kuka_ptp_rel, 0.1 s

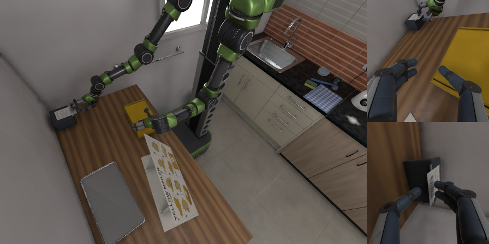R joints 4 33 43 3 -45 -6, 825 -258 913, 94 1 -34, 34 1 94, 26, tips 0 -22 145, 12 21 146, -12 21 147. L joints 7 6 97 49 -111 3, 561 101 992, 54 -63 -56, -84 -37 -39, 42, tips 0 30 146, 12 -29 147, -12 -29 147. Torso joints 732. Base. Camera 738 666 1834, -41 -42 -81, -81 58 11

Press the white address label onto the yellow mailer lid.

R: PTP_REL {A1 0.00, A2 -0.02, A3 0.05, A4 0.00, A5 -0.02, A6 0.00}
